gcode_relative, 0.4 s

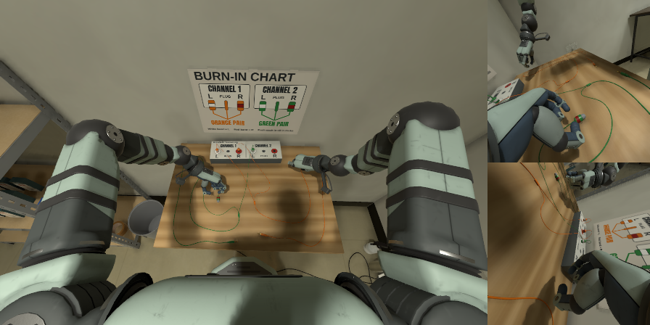R 529 -228 56, 38 -7 -92, 36 93 7, 13, tips 14 22 91, 14 57 92, 5 36 62, -9 34 55. L 418 114 37, -46 -5 -89, -11 99 0, 13, tips 14 -21 91, 14 -58 92, 5 -36 62, -8 -34 56. Base. Head 0 57. Camera 126 -1 724, 54 0 -84, 0 -100 0

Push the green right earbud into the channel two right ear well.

T1 G91 G1 X-2.2 Y-74.9 Z-15.4 A1.1 B11.6 C-8.2 S13.2
T2 G91 G1 X-6.0 Y-4.6 Z-11.2 A-0.3 B1.2 C-0.8 S13.4
